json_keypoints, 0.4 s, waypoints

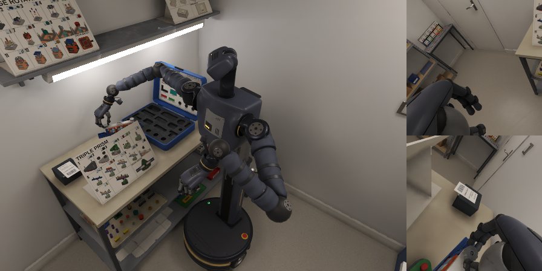R 420 -646 208, 0 0 -100, 100 5 0, 18, tips 15 30 124, 24 63 125, 6 63 125, -10 40 59, -21 40 54. L 436 202 389, 0 0 -100, -94 34 0, 21, tips 15 -29 125, 24 -65 125, 7 -65 125, -10 -41 66, -21 -39 60. Base. Camera 838 694 1192, -53 -56 -64, -74 67 2
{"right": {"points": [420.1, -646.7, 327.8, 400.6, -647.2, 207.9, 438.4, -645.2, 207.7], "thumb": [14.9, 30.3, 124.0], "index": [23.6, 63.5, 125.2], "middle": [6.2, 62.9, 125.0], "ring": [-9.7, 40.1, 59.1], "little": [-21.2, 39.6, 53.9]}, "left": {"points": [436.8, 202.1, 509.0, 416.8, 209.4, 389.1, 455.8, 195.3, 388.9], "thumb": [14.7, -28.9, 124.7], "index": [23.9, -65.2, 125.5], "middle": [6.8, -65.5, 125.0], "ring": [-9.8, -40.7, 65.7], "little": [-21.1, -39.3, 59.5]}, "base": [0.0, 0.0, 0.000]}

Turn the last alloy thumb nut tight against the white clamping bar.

{"right": {"points": [421.0, -645.6, 327.6, 409.4, -641.9, 207.7, 431.7, -648.2, 207.6], "thumb": [17.0, 47.6, 118.3], "index": [22.0, 54.4, 122.3], "middle": [5.9, 54.4, 121.9], "ring": [-9.7, 41.8, 55.9], "little": [-21.5, 41.5, 50.9]}, "left": {"points": [438.1, 202.0, 509.1, 417.9, 209.3, 389.2, 457.0, 195.1, 389.0], "thumb": [14.6, -28.4, 124.9], "index": [24.1, -65.6, 125.8], "middle": [6.8, -65.3, 124.9], "little": [-21.7, -39.4, 59.0]}}
